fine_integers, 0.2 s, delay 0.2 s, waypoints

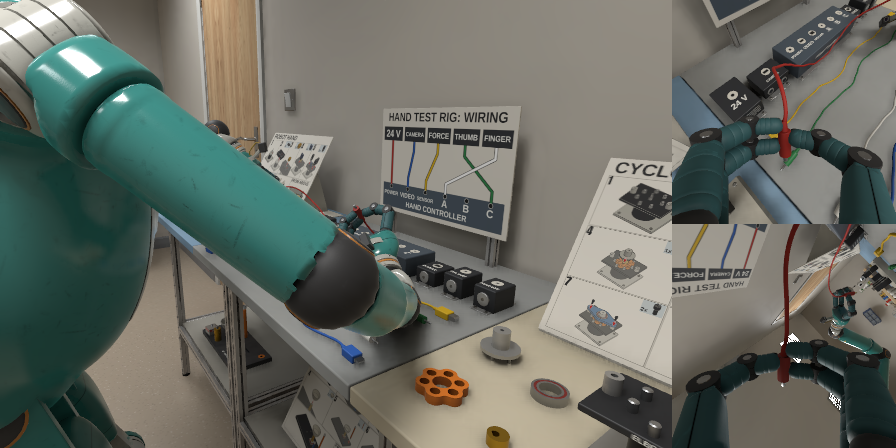R 519 -78 942, 30 84 45, -63 53 -57, 5, tips 0 -12 128, 12 10 130, -12 11 129. L 510 283 916, 49 -51 -71, -75 -66 -4, 5, tips 0 13 128, 12 -9 130, -12 -10 130. Base. Camera 26 -729 1126, 54 80 -25, 83 -56 1
51928,-7843,94203,-9166,6440,4829,534,0,-1209,12795,1151,973,12958,-1152,1098,12928,50973,28280,91583,24185,-11272,10295,528,0,1257,12830,1151,-932,13003,-1151,-1030,12988,0,0,0

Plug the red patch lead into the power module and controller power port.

52157,-8304,97772,-9183,6401,4812,0,0,-242,12222,1151,106,12513,-1151,276,12515,51132,28151,94772,22848,-5990,10131,0,0,220,12161,1152,-23,12515,-1151,-62,12482,14,-16,-6
